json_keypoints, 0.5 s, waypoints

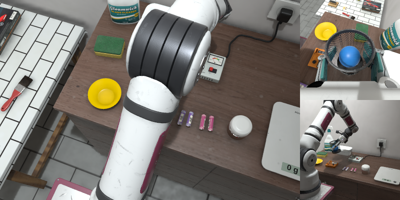R 840 117 120, -19 66 -73, 95 31 4, 77. Camera 401 -74 834, 36 15 -92, 34 -94 -2
{"arm": {"points": [862.3, 37.2, 207.6, 794.2, 101.5, 118.4, 885.9, 131.9, 122.6]}}

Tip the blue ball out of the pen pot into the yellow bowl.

{"arm": {"points": [814.3, 81.2, 250.2, 755.6, 106.9, 140.1, 828.7, 150.2, 144.1]}}
